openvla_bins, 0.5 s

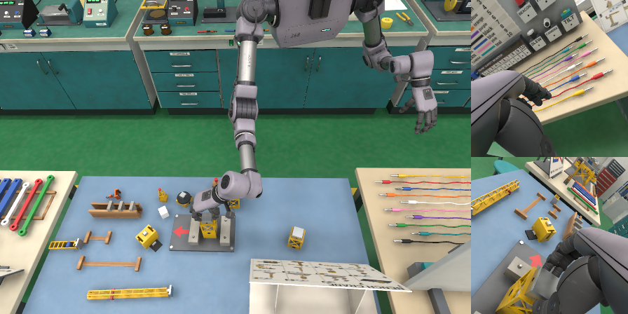R -103 215 1031, 3 62 79, -100 -1 4, 38, tips 15 19 124, 23 73 125, 5 73 125, -12 43 56, -28 40 51. L 692 -144 1138, 4 62 79, -24 -76 61, 96, tips 15 12 123, 26 -105 124, 5 -106 125, -16 -106 122, -40 -102 103. Base. Camera 1802, -4 -62 -79

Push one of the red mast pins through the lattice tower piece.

128 98 111 144 92 112 84 129 134 127 128 124 127 128 124 127 128 126 136 129 126 135 128 128 128 128 128 128 255 128 128 128 128 128 128 128 128 128 128 128 128 128 128 128 128 128 128
